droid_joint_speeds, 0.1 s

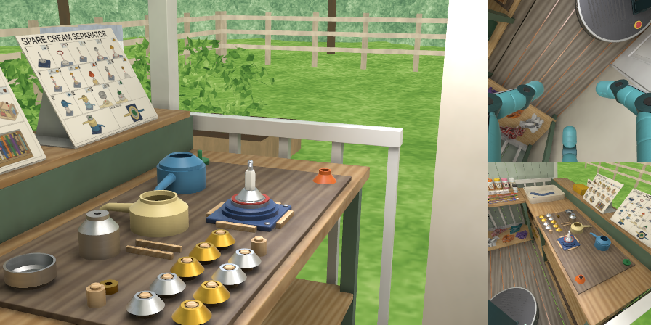R joints -42 9 105 -43 -109 -106, 379 175 123, 1 0 -100, -66 75 0, 70, tips 0 -43 153, 38 22 153, -37 22 153. Torso joints 811. Base. Camera 1243 539 491, -58 -77 -26, -80 60 0

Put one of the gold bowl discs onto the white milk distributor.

[-0.02, -0.05, 0.11, -0.02, -0.03, -0.01, 0.52, 0.000, 0.000, 0.000, 0.000, 0.000, 0.000, 0.000, 0.000, 0.000, 0.000, 0.201, -0.003, -0.37]
